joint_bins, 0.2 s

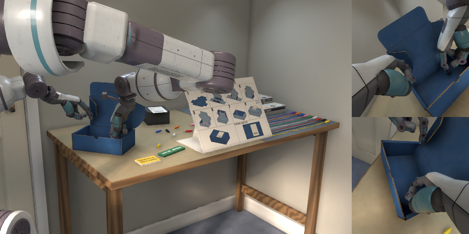R joints 77 49 -86 104 62 -64 25, 612 -171 44, -29 -20 -94, 78 52 -35, 0, tips 44 96 117, 40 135 150, 7 50 80. L joints 49 40 -54 115 25 -59 39, 656 43 101, 17 -13 -98, -89 41 -21, 0, tips 44 -95 117, 41 -133 151, 8 -50 80. Torso joints 540. Base. Camera -805 -580 557, 96 13 -26, 14 -99 1

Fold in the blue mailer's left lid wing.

128 128 128 128 128 128 128 0 128 128 128 128 128 128 128 128 128 128 119 127 123 110 123 135 0 128 128 128 128 127 127 128 128 128 128 128 128 128
